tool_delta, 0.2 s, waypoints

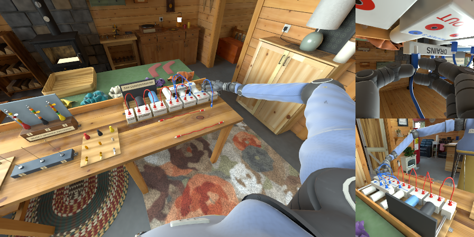R 221 621 1011, -79 27 55, -57 -1 -82, 1, tips 0 -12 159, 15 15 161, -15 8 158. Base. Head -16 46. Camera 761, 0 72 70, 100 0 0

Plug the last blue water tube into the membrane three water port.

R498500500500501499499t500521484i500479489m500487491 B500500500
